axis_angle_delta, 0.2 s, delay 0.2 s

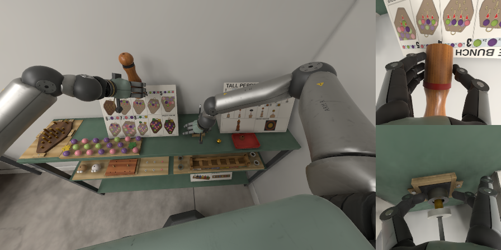R 593 -168 25, 45 1 -89, 15 98 9, 51, tips 0 -34 131, 23 87 141, 0 34 133, -23 79 145. L 684 123 302, 75 -40 -53, 47 88 0, 52, tips 0 36 145, 23 -32 147, 0 -34 146, -23 -30 147. Base. Camera 133 -15 635, 64 -13 -76, -19 -98 0

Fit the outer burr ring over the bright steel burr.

right position: -2.9 -0.6 1.1; rotation: -0.01 0.29 0.96 9.0; gripper: 5.1; thumb: 0.0 -0.1 0.0; index: 0.0 0.8 -0.6; middle: 0.0 0.0 0.0; ring: 0.0 1.8 -1.1
left position: -0.1 0.0 0.1; rotation: 0.85 -0.50 0.15 0.1; gripper: 3.6; thumb: 0.0 -2.8 -0.8; index: 0.0 1.5 -0.3; middle: 0.0 1.7 -0.3; ring: 0.0 1.2 -0.2
base: 0.0 0.0 0.0
